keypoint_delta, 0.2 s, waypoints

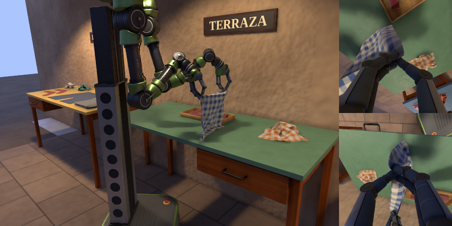R 166 283 1408, 28 96 -4, -78 25 58, 0, tips 0 -7 146, 12 5 146, -12 6 147. L 341 283 1587, 14 99 -2, 98 -13 17, 0, tips 0 9 146, 12 -4 146, -12 -3 147. Base. Camera 1355, -1 26 96, 100 4 0

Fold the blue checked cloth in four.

R515519485499501501499501501t500522488i500485492m500484492 L515520485503499502494500500t500479489i500515493m500517491 B500500500
